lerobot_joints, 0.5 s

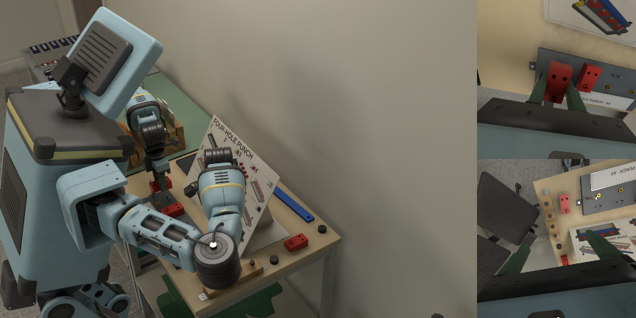R joints 108 71 -80 136 95 -96 65, 341 -295 240, 0 0 -100, 1 100 0, 110. L joints 106 35 -107 130 75 -77 -83, 323 120 99, -1 0 -100, -2 -100 0, 36. Torso joints 455. Base. Camera -168 -1279 1280, 40 69 -60, 85 -53 -4
{"right_j1.pos": 108.4, "right_j2.pos": 71.3, "right_j3.pos": -80.0, "right_j4.pos": 135.5, "right_j5.pos": 95.2, "right_j6.pos": -96.0, "right_j7.pos": 65.0, "right_grip.pos": 100, "left_j1.pos": 106.4, "left_j2.pos": 34.9, "left_j3.pos": -107.4, "left_j4.pos": 130.3, "left_j5.pos": 74.7, "left_j6.pos": -77.4, "left_j7.pos": -83.2, "left_grip.pos": 32, "t1.pos": 455.3, "forward.pos": 0.0, "left.pos": 0.0, "turn_left.pos": 0.0}

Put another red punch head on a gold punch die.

{"right_j1.pos": 108.6, "right_j2.pos": 71.3, "right_j3.pos": -79.9, "right_j4.pos": 135.6, "right_j5.pos": 95.3, "right_j6.pos": -96.1, "right_j7.pos": 65.1, "right_grip.pos": 100, "left_j1.pos": 102.8, "left_j2.pos": 33.7, "left_j3.pos": -110.3, "left_j4.pos": 127.5, "left_j5.pos": 69.3, "left_j6.pos": -74.8, "left_j7.pos": -82.8, "left_grip.pos": 0, "t1.pos": 455.0, "forward.pos": -0.1, "left.pos": -0.1, "turn_left.pos": 0.0}
